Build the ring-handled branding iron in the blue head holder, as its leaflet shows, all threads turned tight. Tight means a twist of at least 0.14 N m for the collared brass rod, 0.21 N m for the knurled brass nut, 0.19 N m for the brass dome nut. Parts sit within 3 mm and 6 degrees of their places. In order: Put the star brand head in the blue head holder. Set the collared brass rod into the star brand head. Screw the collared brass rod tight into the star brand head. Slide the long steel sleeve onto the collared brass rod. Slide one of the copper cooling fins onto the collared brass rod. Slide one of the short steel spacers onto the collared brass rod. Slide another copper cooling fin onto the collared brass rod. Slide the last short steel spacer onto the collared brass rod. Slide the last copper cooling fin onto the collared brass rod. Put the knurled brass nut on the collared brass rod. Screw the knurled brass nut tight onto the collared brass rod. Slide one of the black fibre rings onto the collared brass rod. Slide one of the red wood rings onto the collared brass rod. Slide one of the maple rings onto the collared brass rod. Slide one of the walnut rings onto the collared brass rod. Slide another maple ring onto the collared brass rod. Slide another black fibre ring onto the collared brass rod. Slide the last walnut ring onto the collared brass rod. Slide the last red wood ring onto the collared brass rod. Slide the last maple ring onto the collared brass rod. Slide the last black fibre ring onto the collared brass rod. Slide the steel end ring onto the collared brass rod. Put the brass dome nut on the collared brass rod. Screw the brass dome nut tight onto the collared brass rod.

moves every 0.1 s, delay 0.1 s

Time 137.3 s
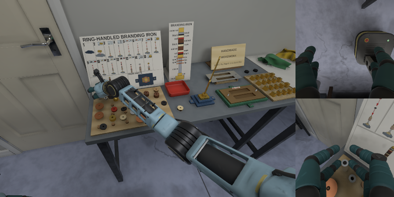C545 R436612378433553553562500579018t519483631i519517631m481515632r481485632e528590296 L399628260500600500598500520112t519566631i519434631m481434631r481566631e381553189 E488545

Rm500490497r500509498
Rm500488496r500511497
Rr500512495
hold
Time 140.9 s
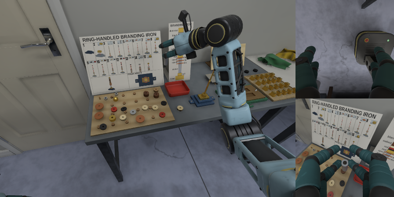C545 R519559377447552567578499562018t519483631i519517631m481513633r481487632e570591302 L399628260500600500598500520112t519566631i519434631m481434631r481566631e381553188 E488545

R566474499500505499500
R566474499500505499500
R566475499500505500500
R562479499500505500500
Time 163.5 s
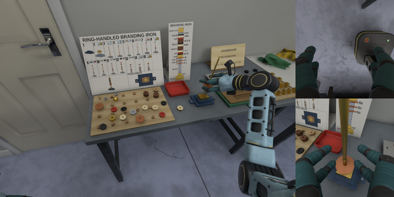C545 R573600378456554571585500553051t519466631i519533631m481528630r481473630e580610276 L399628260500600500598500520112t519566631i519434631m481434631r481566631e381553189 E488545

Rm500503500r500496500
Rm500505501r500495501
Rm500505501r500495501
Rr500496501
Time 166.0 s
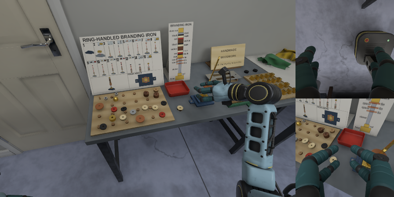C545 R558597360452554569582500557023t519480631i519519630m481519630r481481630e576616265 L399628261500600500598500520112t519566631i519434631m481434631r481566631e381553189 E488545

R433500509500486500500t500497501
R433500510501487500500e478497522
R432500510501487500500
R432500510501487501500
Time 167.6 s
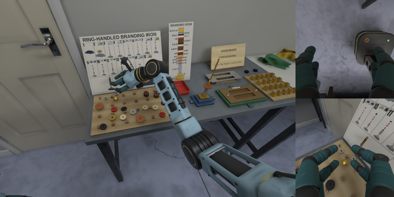C545 R462598374420553528534500594026t519479631i519521631m481521631r481479631e541599295 L399628260500600500598500520112t519566631i519434631m481434631r481566631e381553189 E488545

R449521508501490501500
R462534505
R478538502
R491533501
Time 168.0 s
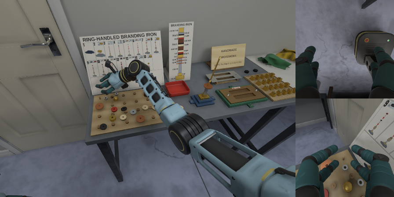C545 R445606377417552519523500597026t519479631i519521631m481521631r481479631e530585301 L399628260500600500598500520112t519566631i519434631m481434631r481566631e382553188 E488545

R498522500
hold
hold
hold
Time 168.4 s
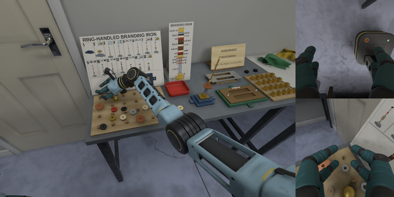C545 R444613377417552520523500597026t519479631i519521631m481521631r481479631e528584300 L399628260500600500598500520112t519566631i519434631m481434631r481566631e381553188 E488545

hold
hold
hold
R502499499
R503499499
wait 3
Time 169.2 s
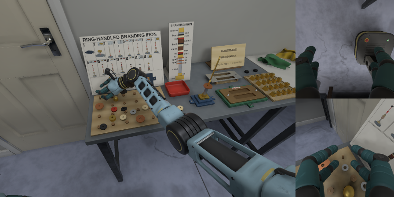C545 R444613377417553520523500597026t519479631i519521631m481521631r481479631e528584300 L399628260500600500598500520112t519566631i519434631m481434631r481566631e381553188 E488545

R501504499
R501509499
R501513499
R502515499
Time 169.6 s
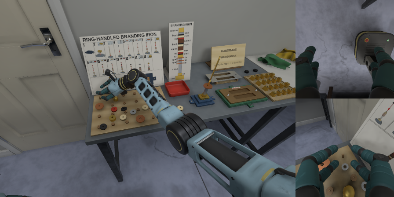C545 R444615377417552520523500597026t519479631i519521631m481521631r481479631e528584300 L399628260500600500598500520112t519566631i519434631m481434631r481566631e381553188 E488545

R502515499499500499500
R502513499
R501508499
hold
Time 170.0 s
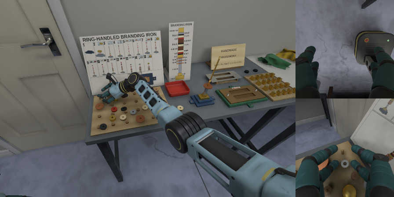C545 R444621377418553519523500597026t519479631i519521631m481521631r481479631e527583300 L399628260500600500598500520112t519566631i519434631m481434631r481566631e381553188 E488545

hold
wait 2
Rt500505500i500495500m500495500r500505500
hold
Rt500505500i500495500m500495500r500505500
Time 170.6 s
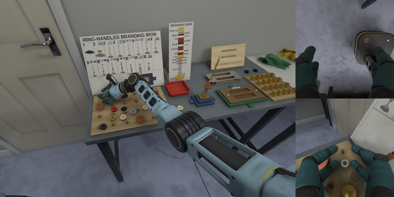C545 R444621378418553519523500597024t519480631i519520631m481520631r481480631e527583301 L399628260500600500598500520112t519566631i519434631m481434631r481566631e381553189 E488545

Rt500503499i500496499m500496499r500504499
Rt500509497i500487495m500486495r500514495
Rt500514494i500479491m500478490r500522490
R501496499m500479490
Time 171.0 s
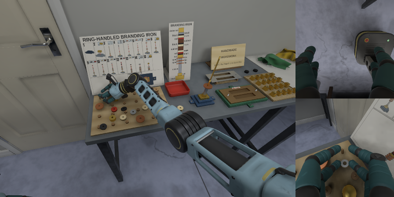C545 R444621378418553519523500597010t519487630i519513630m481515631r481485631e527583301 L399628260500600500598500520112t519566631i519434631m481434631r481566631e381553189 E488545

R501489499t500494503i500508504m500500501r500500501
R502483499m500501501
R502481499
R502485498r500502499
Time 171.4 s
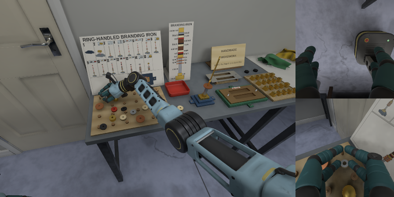C545 R444619378418553519523500597005t519488630i519509629m481515631r481484632e527583301 L399628260500600500598500520112t519566631i519434631m481434631r481566631e381553188 E488545

R501491499r500503499
hold
R501498499m500498500r500503499
hold
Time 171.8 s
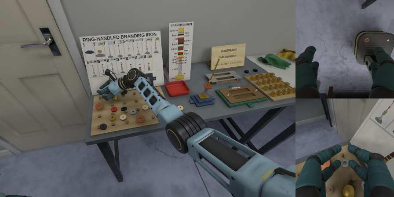C545 R444615378418554519523500597011t519486631i519514631m481516632r481484632e528583301 L399628260500600500598500520112t519566631i519434631m481434631r481566631e381553188 E488545

Rm500497499r500504499
hold
R501492499
R501481499m500496499
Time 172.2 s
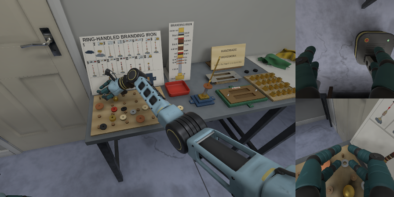C545 R444615378418553519523500597012t519486631i519514631m481516632r481485631e528584300 L399628260500600500598500520112t519566631i519434631m481434631r481566631e381553188 E488545

R507466499
R517455499501502500500
R532454499501505500500m500496498r500504498
R546461498500509501500
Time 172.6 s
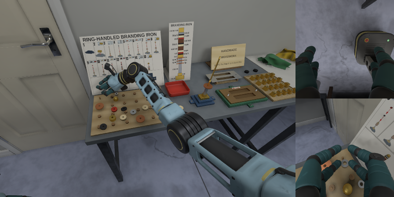C545 R446606378418553520524500597012t519486631i519514631m481515632r481485632e529585301 L399628260500600500598500520112t519566631i519434631m481434631r481566631e382553188 E488545

R556468498500511501500m500496498
R561472498500512500500
R562473498500512500500m500495499r500505499
R562473498499512500500
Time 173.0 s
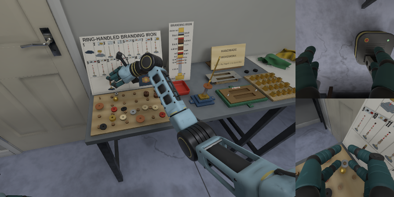C545 R463593378421553530535499594012t519486631i519514631m481515631r481485631e538594298 L399628260500600500598500520112t519566631i519434631m481434631r481566631e381553188 E488545

R562474498499512500500
R562474499500512500500
R563474499500512500500r500506498
R562473499500512500500m500495498
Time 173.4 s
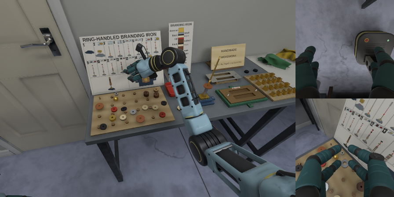C545 R484585377426553541548500587012t519486631i519514631m481515631r481485632e548599297 L399628260500600500598500520112t519566631i519434631m481434631r481566631e381553189 E488545

R562473499499512500500
R562473499499512500500
R563473500500512500500
R563473500500512500500m500494498
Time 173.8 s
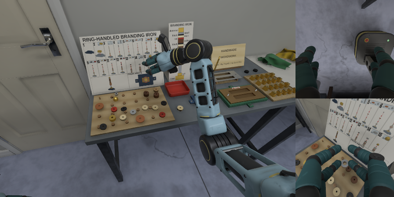C545 R504575377432553551560500580012t519486631i519514631m481515631r481485631e556600297 L399628260500600500598500520112t519566631i519434631m481434631r481566631e381553189 E488545

R563473500500512500500
R563473499500512500500r500507497
R563473499500512500500
R562474499500512500500
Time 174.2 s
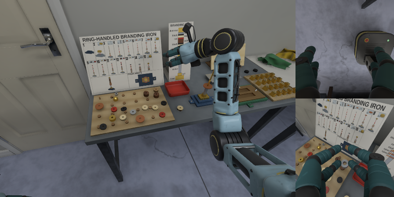C545 R526566377440553560571500570012t519486631i519514631m481515631r481485631e564598298 L399628260500600500598500520112t519566631i519434631m481434631r481566631e381553189 E488545

R562473499500513500500
R562473499500513500500
R560477499500512500500
R557483499500509499500
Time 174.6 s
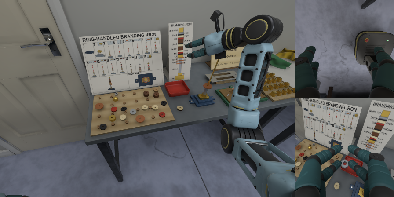C545 R546558377449553568580500559012t519486631i519514631m481515631r481485631e572593300 L399628260500600500598500520112t519566631i519434631m481434631r481566631e381553189 E488545

R550490499m500493498e525489499
R544496499r500507498e528492494
R537500499500501500500e526495492
R533504499e520498491
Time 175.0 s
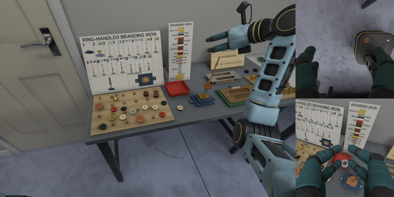C545 R564553377455553572585499553012t519486631i519514631m481515631r481485631e580589300 L399628260500600500598500520112t519566631i519434631m481434631r481566631e381553189 E488545

R525508499
R515512499
R507510499
R502506499r500508498
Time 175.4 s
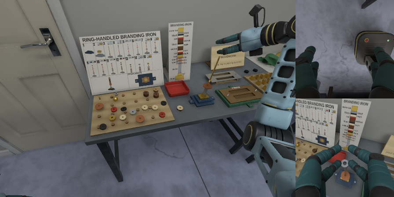C545 R573556377455553572585500553012t519486631i519514631m481515631r481485631e585590297 L399628260500600500598500520112t519566631i519434631m481434631r481566631e381553189 E488545

hold
Rr500508497
hold
hold
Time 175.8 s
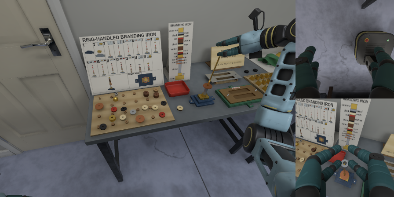C545 R574557377455553572585500553012t519486631i519514631m481515631r481485632e585591296 L399628260500600500598500520112t519566631i519434631m481434631r481566631e381553189 E488545

Rm500492497
hold
R499500499
Rr500508497
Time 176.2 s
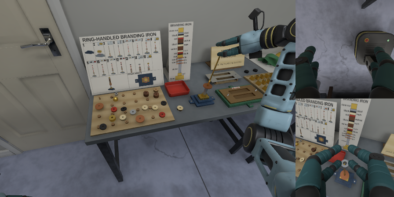C545 R574557377455553572585500553012t519486631i519514631m481515631r481485631e585591296 L399628260500600500598500520112t519566631i519434631m481434631r481566631e381553189 E488545

Rm500492497
hold
hold
R500501499
R499502500
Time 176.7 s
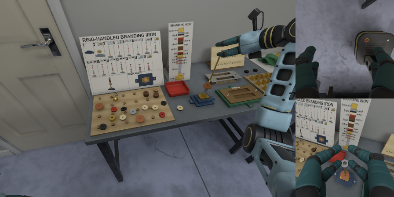C545 R573558377455553572585499553012t519486631i519514631m481515631r481485631e585591296 L399628260500600500598500520112t519566631i519434631m481434631r481566631e381553189 E488545

R499505500m500491497
R499508500
R500517499
R500526499
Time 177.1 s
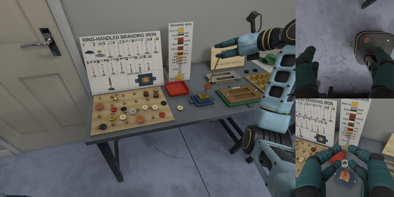C545 R573560377455553572585499553012t519486631i519514631m481515631r481485631e585592295 L399628260500600500598500520112t519566631i519434631m481434631r481566631e381553189 E488545

R500539499
R501548500
R501553500
R500553499
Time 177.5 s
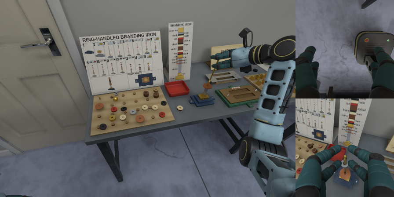C545 R573573378455553572585499553012t519486631i519514631m481515631r481485631e583599290 L399628260500600500598500520112t519566631i519434631m481434631r481566631e381553189 E488545

R500546499
R500535499r500509496
R500521499
R500510499
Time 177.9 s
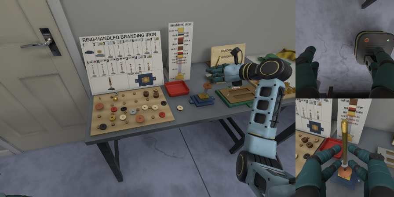C545 R573588378455553572585499553012t519486631i519514631m481515631r481485631e580607282 L399628260500600500598500520112t519566631i519434631m481434631r481566631e381553189 E488545

hold
hold
Rr500509497
hold
R501501499
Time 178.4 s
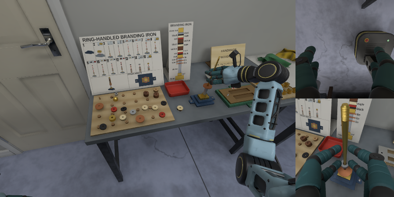C545 R573590378456553572585499553012t519486631i519514631m481515631r481485631e580608281 L399628260500600500598500520112t519566631i519434631m481434631r481566631e381553189 E488545

R501503499
R500507499m500490497
R500511499
R500515499
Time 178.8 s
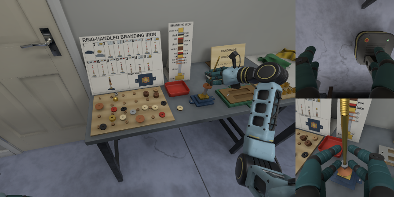C545 R573591378456553572585499553012t519486631i519514631m481515631r481485631e580608280 L399628260500600500598500520112t519566631i519434631m481434631r481566631e381553189 E488545

R500518500r500510497
R500516500m500490496
hold
hold
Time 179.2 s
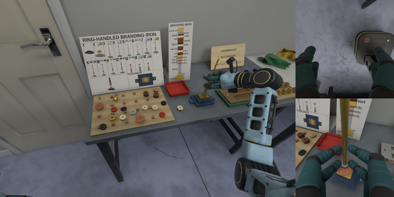C545 R573597378456553572585499553012t519486631i519514631m481514631r481485631e578610278 L399628260500600500598500520112t519566631i519434631m481434631r481566631e381553189 E488545

Rm500491496
R500500499
hold
Rt500494500i500506500m500496497r500505497
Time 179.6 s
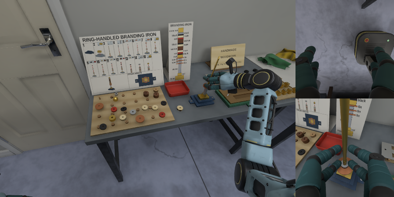C545 R573597378456553572585499553012t519486631i519514631m481514631r481485631e578610278 L399628261500600500598500520112t519566631i519434631m481434631r481566631e381553189 E488545

Rt500482500i500518500m500510499r500491499
Rt500482500i500518500m500515499r500486499
Rm500517499r500483499
Rm500512500r500488500
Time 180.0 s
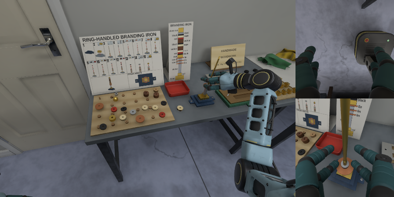C545 R573597378456553572585499553039t519472632i519527632m481521630r481480630e578610277 L399628260500600500598500520112t519566631i519434631m481434631r481566631e381553189 E488545

Rm500506501r500493501
hold
hold
R507498490
R512497479
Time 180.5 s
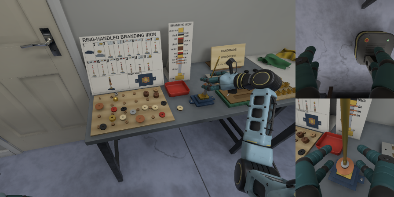C545 R573597378456553572585499553050t519467631i519533631m481533631r481467631e578610277 L399628260500600500598500520112t519566631i519434631m481434631r481566631e381553189 E488545

R513495468
R507493461
R489492459
R468493461
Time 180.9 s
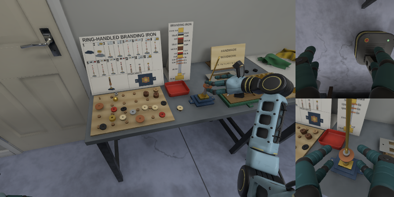C545 R576596370456553572585499553050t519467631i519533631m481533631r481467631e579613272 L399628260500600500598500520112t519566631i519434631m481434631r481566631e381553189 E488545

R450495471500498501500
R440497482500496501500
R436499492500495502500
R434501498501494502500
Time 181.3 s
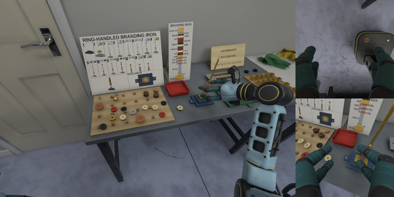C545 R563594359455553572585499553050t519467631i519533631m481533631r481467631e574617265 L399628261500600500598500520112t519566631i519434631m481434631r481566631e381553189 E488545

R434501501501494502500
R434501502501494502500
R434501502502494501500
R434501502502494501500
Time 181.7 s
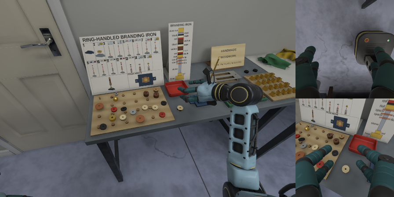C545 R540595359450552569581500559050t519467631i519533631m481533631r481467631e567618265 L399628261500600500598500520112t519566631i519434631m481434631r481566631e381553189 E488545

R434501502502494502500
R434501502501494502500
R434501502501494502500
R434501502502495502500
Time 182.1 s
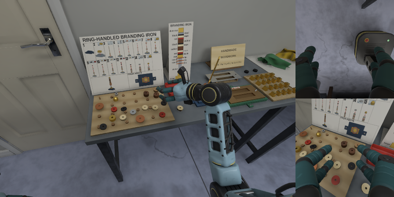C545 R518596360445550567577500564050t519467631i519533631m481533631r481467631e559618268 L399628261500600500598500520112t519566631i519434631m481434631r481566631e381553189 E488545

R434501502502495502500
R434501502502494501500
R434501503501494501500
R434501503501494501500
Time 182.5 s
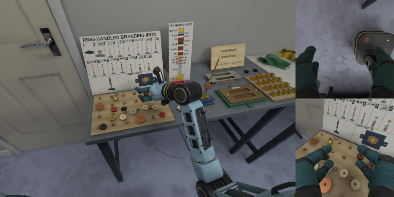C545 R495596362440548564573500568050t519467631i519533631m481533631r481467631e549617271 L399628261500600500598500520112t519566631i519434631m481434631r481566631e381553189 E488545

R435502502501495502500
R435501502502495502500e475488513
R435501502502495502500e480486517
R434502502502494501500e484483522
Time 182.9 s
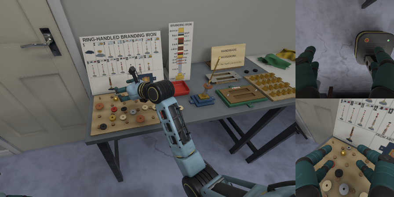C545 R475597363436547561569501572050t519467631i519533631m481533631r481467631e539613274 L399628260500600500598500520112t519566631i519434631m481434631r481566631e381553189 E488545

R436506502502494502500e486482522
R440512502502494502500e488482522
R452525501e493487516
R466535501501497501500
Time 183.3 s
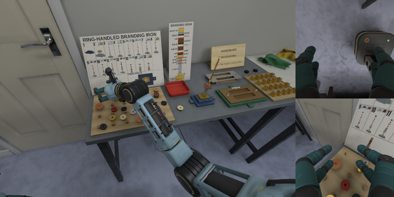C545 R450599364431545557564500577050t519467631i519533631m481533631r481467631e534607282 L399628260500600500598500520112t519566631i519434631m481434631r481566631e381553189 E488545

R482537500
R492532500
R498521499
hold
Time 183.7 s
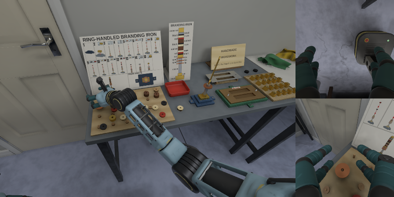C545 R441610365429544556562500579050t519467631i519533631m481533631r481467631e533606283 L399628260500600500598500520112t519566631i519434631m481434631r481566631e381553189 E488545

hold
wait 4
R502499500
hold
R502499500
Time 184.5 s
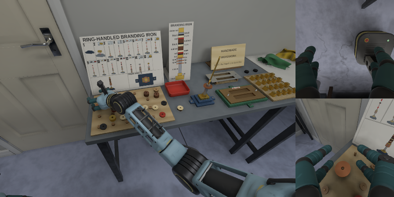C545 R441613365429544556562500579050t519467631i519533631m481533631r481467631e533607282 L399628260500600500598500520112t519566631i519434631m481434631r481566631e381553189 E488545

hold
hold
R500505498
R498510496
R497515496
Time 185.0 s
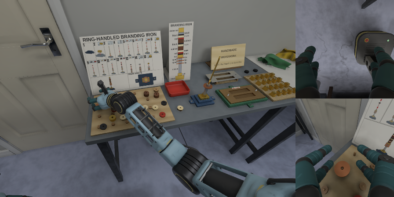C545 R441613365429544556562500579050t519467631i519533631m481533631r481467631e533607282 L399628260500600500598500520112t519566631i519434631m481434631r481566631e381553189 E488545

R498516496
R499515497
R500513498
R501509499
